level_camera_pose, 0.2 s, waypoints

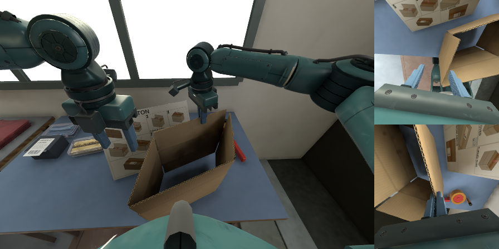R 55 304 378, 10 100 2, -41 2 91, 3. L -161 245 210, 0 100 -1, 99 0 -13, 60. Base. Head -2 41. Camera 618, 0 66 75, 100 0 0
R514576344510600502459502591003 L460561303500600499599500487060 B500500500 E500500

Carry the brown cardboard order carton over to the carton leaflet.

R512579349509600503459501591000 L464564306499600499599501486060 E499500
